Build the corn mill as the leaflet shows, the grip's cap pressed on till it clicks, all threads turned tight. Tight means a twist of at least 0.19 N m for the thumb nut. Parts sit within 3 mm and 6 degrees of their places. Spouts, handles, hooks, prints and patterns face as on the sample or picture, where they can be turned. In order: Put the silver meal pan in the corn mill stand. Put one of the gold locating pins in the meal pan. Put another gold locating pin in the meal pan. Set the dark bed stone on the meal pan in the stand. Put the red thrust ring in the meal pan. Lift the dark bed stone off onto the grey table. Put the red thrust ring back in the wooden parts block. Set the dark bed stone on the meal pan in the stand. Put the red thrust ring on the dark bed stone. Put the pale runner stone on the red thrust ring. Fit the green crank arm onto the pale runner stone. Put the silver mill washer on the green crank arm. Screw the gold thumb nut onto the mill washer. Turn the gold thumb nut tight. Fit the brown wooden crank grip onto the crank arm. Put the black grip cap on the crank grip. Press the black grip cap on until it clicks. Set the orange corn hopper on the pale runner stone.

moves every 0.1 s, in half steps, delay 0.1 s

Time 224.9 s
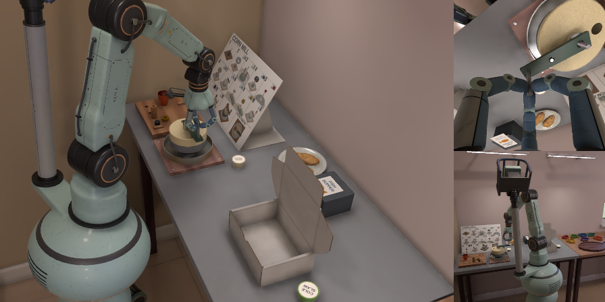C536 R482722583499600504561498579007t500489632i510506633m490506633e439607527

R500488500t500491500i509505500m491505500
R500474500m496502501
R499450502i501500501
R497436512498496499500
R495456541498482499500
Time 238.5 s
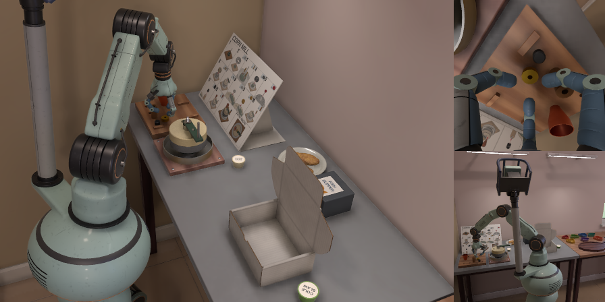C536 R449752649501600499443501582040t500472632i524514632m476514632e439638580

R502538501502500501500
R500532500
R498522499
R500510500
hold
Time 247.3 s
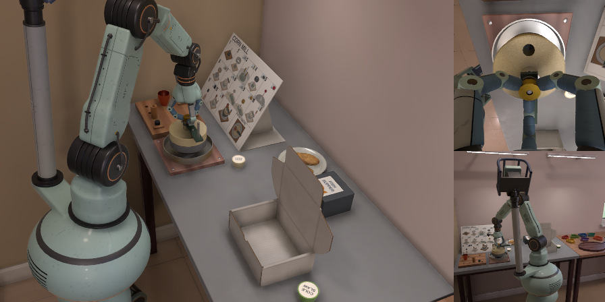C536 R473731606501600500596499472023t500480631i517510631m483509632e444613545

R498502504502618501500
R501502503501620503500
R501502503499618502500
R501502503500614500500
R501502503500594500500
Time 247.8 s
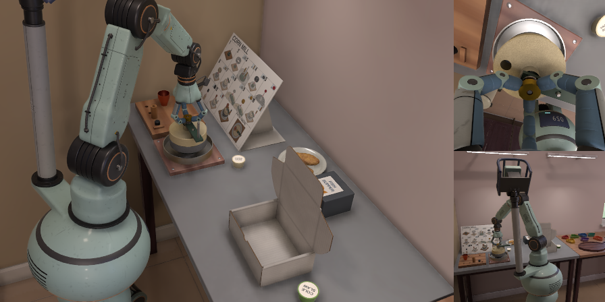C536 R472731606500600499518499402023t500481631i517510631m483510632e444614546

R501502503500568500500
R501502503500536500500
hold
R501502503500504500500
hold
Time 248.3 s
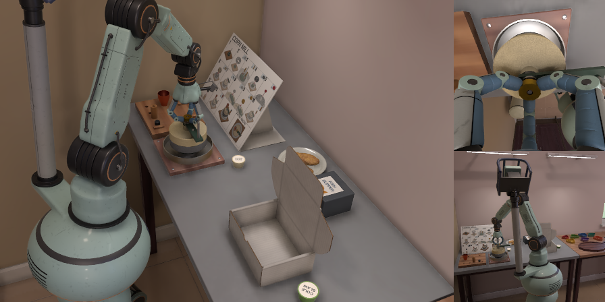C536 R472731606500600499477499403023t500481631i517510631m483510631e444614546

hold
R501502503500498500500t500504498i493495495m507496496
R502502501500494500500t500501500i497498499m503499499
R502502501500476500500t500499500i501500500m499500500
R501502503500450500500t500497500i502501500m498502500
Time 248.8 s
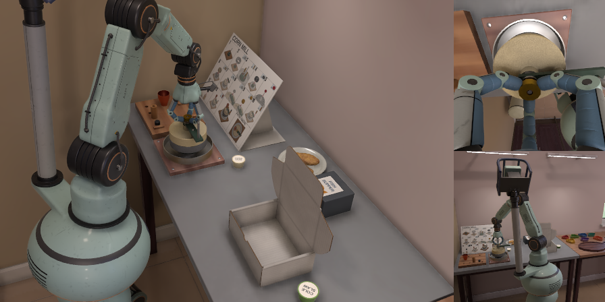C536 R472731606500600499480499402024t500480631i517510631m482510632e444614546

R501502503500418500500t500495500i504502500m497502500
R500502500500396500500t500496500
R500500500498386499500m498501500
R500498500498382499500m498501500
R500500500500382500500t500499501i501500501
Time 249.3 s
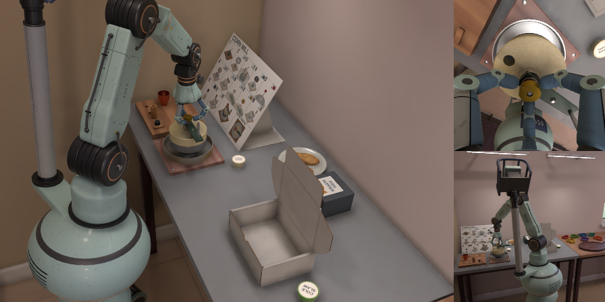C536 R473732606501600499563499423033t500475631i521513632m479512632e444614546

R500500500500384500500t500499501
R500500500498382499500t500499501i501501501m499501501
R500500500498382499500
R500500500500384500500
R501498498500384500500i501500500
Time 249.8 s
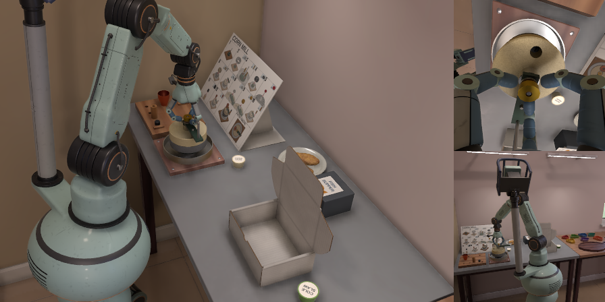C536 R472732606501600499597499522036t500474632i522513633m477513633e444614546

R501498498500382500500
R500500500500380500500
R499500502501382498500
R500500500499382497500
R500500500498382499500
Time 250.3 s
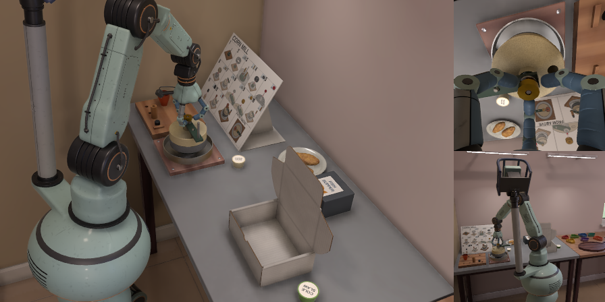C536 R473731606501600501523499597037t500474632i523513633m477513633e444613545

R500500500498384499500
R500500500500384500500
R500500500500382500500
R500500500499380497500
R500500500499382497500
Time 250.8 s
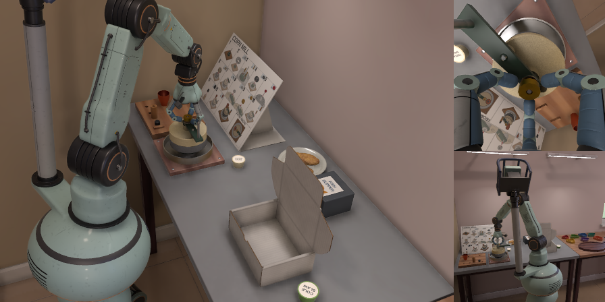C536 R473731606499600501423499564037t500474632i523513633m477513633e444613545

R500500500500384500500
R500500500500382500500
R500498500498380499500
R500498500499388497500
R500500500501408498500
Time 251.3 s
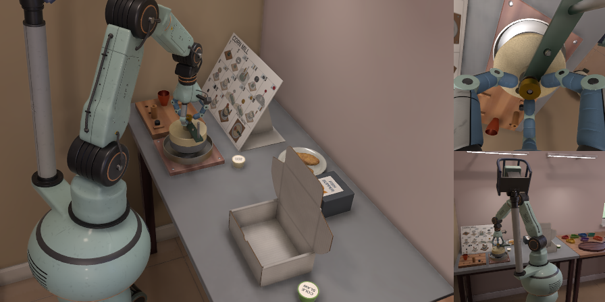C536 R473731606499600500409499459037t500474632i523513633m477513633e444614545

R500500500500432500500
R500500500500464500500
hold
hold
Rt500505500i496498500m505497500
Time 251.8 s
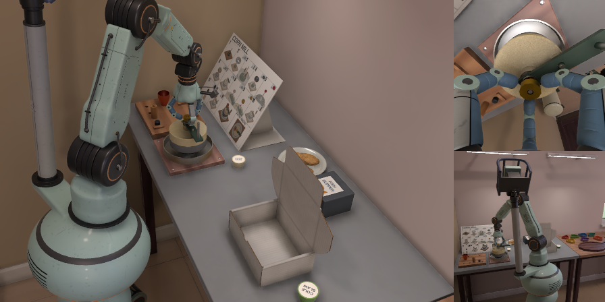C536 R473731606499600500433499425037t500474632i523513633m477513633e444614545

hold
R500500500500502500500t500504500i496498500
R500500500500506500500t500503500i496497500m505497500
R500500500500524500500i499500500m501500500
R500500500500550500500t500503500m500500499
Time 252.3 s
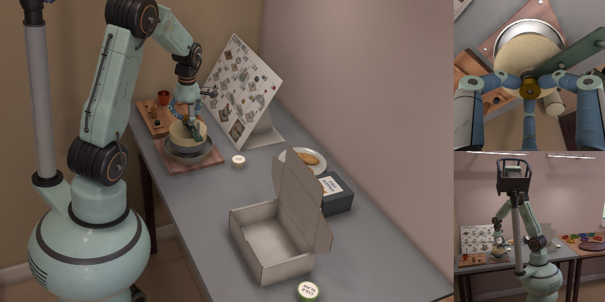C536 R472731606499600500430499429027t500479633i519511633m482511634e444614545

R500500500499580502500t500500499i497499498m503498498
R500500500499604502500t500503498i493496496m508495496
R500502500500616500500t500506495i489493493m511493493
R500500500502618501500t500507496i488493493m511494493
R500500500502618501500
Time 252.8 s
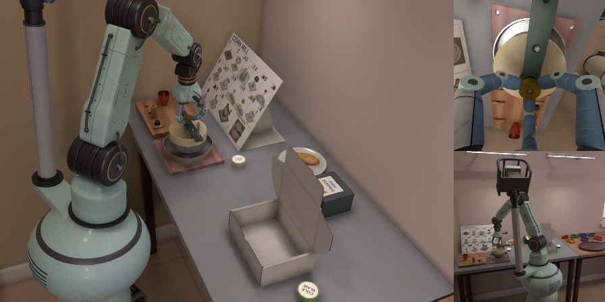C536 R472731606499600500400499508023t500480632i518510632m484509632e444614545

R501500498500618500500i489495494m510495494
R500498500500618500500
R498500499501620503500
R498500499502618501500
R498500499502618501500
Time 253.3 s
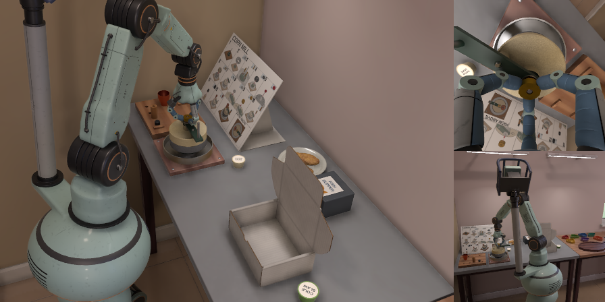C536 R473731606500600501464499593023t500480632i518510632m484509632e444613545

R497500501502616501500
R497500501501620503500
R497500501501620503500i491494494
R499500502500616500500
R498500504500618500500
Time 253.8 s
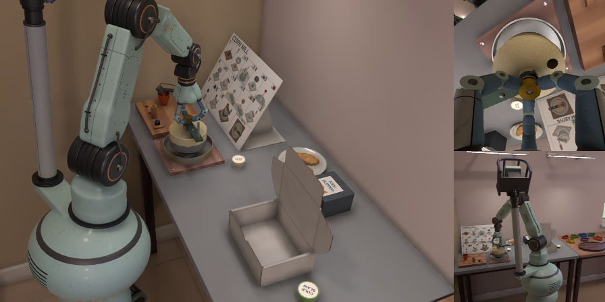C536 R473731606501600501568499574023t500480632i517510632m483508632e444613545

R498500504502616501500
R498500504502618501500
R498500504500618500500
R500500504500618500500
R500500504502618501500
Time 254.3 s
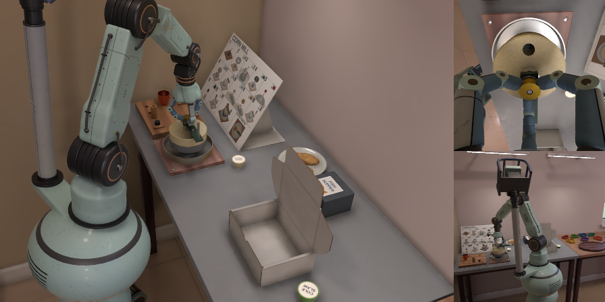C536 R473732606501600499596499473023t500480632i517510632m483509632e444614545

R500500504502620501500
R500500504500618500500
R501500503500618500500
R503500503502612501500i491493494m511496494
R503500503502592501500
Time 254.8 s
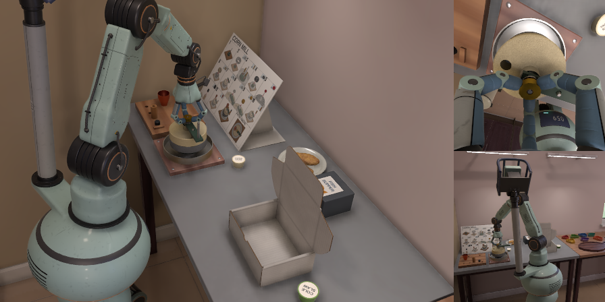C536 R472732606500600499508499400023t500481632i518510632m484509632e444614546

R501498503500568500500
R504500502500536500500
R504500502
hold
hold
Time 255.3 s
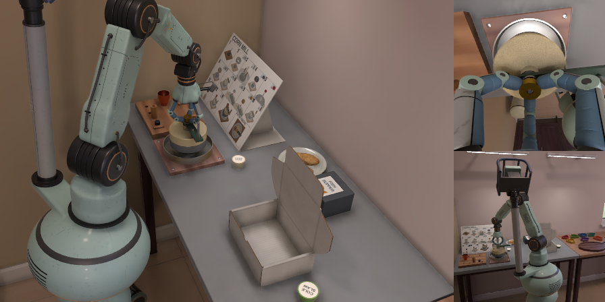C536 R472732606500600499476499403023t500481632i518509632m484510632e444614546

Rt500503498i495496497m505497497
R502500501500494500500t500499500i499500500m501500500
R504500502500474500500t500498500i502501500m498501500
R504500502500450500500t500496500i503502500m497502500
R502500501500418500500t500494501i505502500m495504500
R500500500500394500500i504502500m495504500
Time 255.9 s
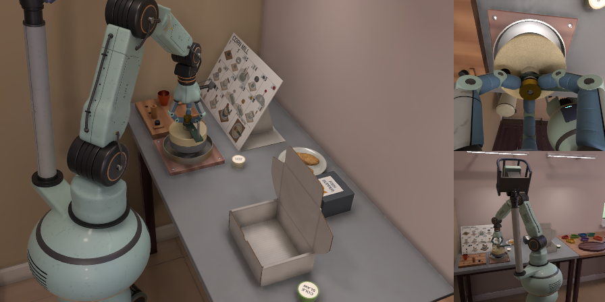C536 R473731606500600499503499400030t500477632i521511633m480511633e444614546

R500500500498386499500t500498500i502502500
R500500500498382499500i500501500m498500500
R500500500500382500500m500499500
R500500500500382500500
R500500500501384498500
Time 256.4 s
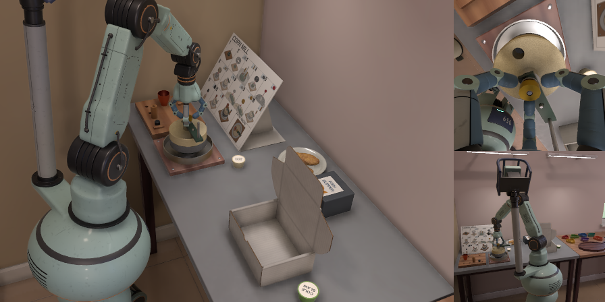C536 R472731606501600499590499456037t500474632i523513633m477513633e444614546

R500500500501382498500
R501500498498380499500
R501500498498382499500
R500500500498384499500
R500500500500384500500
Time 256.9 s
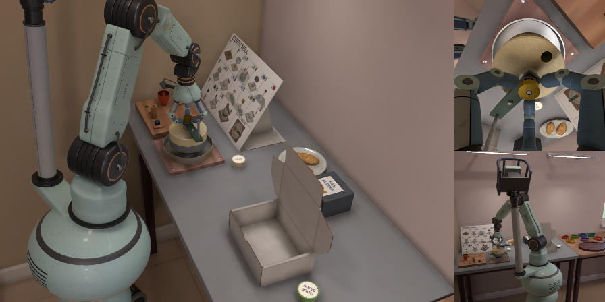C536 R473731606501600500571499570037t500474632i523513633m477513632e444613545

R500500500500384500500
R500500500498382499500
R499500502499382497500
R499500502500382500500
R500500500500382500500
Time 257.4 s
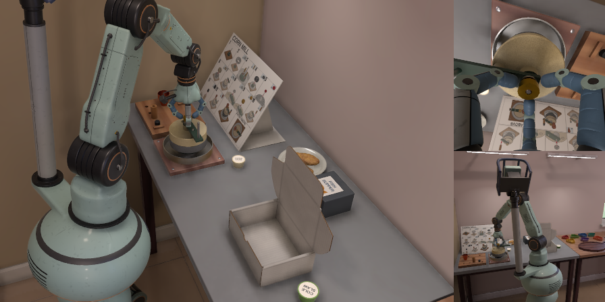C536 R472731606500600501469499595037t500474632i523513633m477513632e444613545

R500500500498380499500
R500500500499384497500
R500500500501382498500
R500500500500384500500
R500500500498382499500
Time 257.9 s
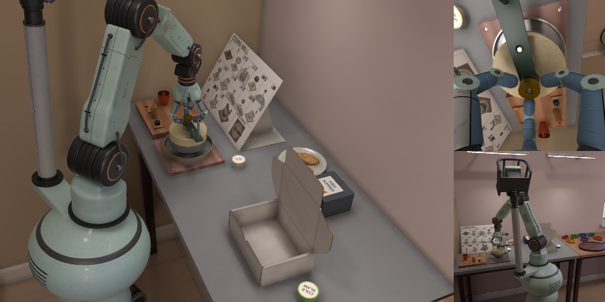C536 R472731606499600501403499524037t500474632i523513633m477513632e444613545

R500500500498384499500
R500500500500386500500
R500500500501408498500
R500500500501434498500
R500500500500464500500
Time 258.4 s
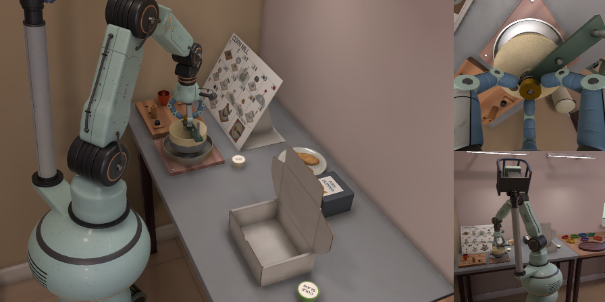C536 R472731606499600500426499433037t500474632i523513633m477513632e444614545

hold
hold
hold
Rt500505500i495498500m504498500
hold
R500500500500502500500i496498500m504498500
